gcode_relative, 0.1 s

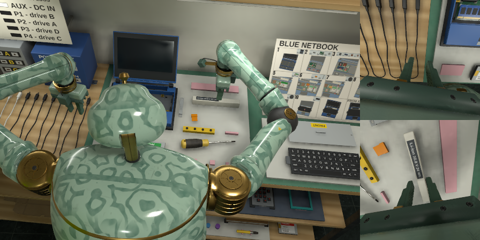R 588 -237 919, 0 1 -100, 100 -1 0, 30. L 422 272 957, 1 -1 -100, -18 -98 1, 29. Base. Camera -246 -124 1842, 60 3 -80, 8 -100 3

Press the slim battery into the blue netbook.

G4 P0
